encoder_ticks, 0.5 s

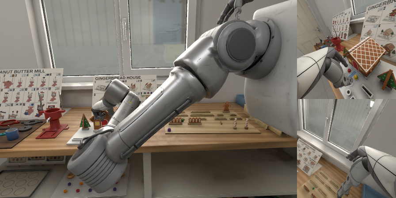R joints 97 57 -41 109 -103 93 -106, 539 -53 1395, 17 28 -94, 98 4 19, 104, tips 9 -10 133, 25 112 135, 7 113 135, -11 113 131. L joints -9 51 1 121 13 -77 85, 513 561 950, 33 -9 -94, -52 -85 -10, 23, tips 14 -23 134, 17 -77 135, 6 -47 79, -11 -43 70. Torso joints 789. Base. Camera -308 477 1281, 95 -15 -27, -16 -99 -2
3154,2701,1580,3290,877,3106,840,104,9,-10,133,25,112,135,7,113,135,-11,113,131,1948,2630,2064,3426,2199,1175,3017,23,14,-23,134,17,-77,135,6,-47,79,-11,-43,70,789,0,0,2048

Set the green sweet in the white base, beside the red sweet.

3154,2701,1580,3289,876,3105,840,104,9,-10,133,25,112,135,7,113,135,-11,113,131,1928,2709,2099,3507,2371,1238,2879,22,14,-24,134,17,-77,135,6,-47,80,-11,-43,71,789,0,0,2048
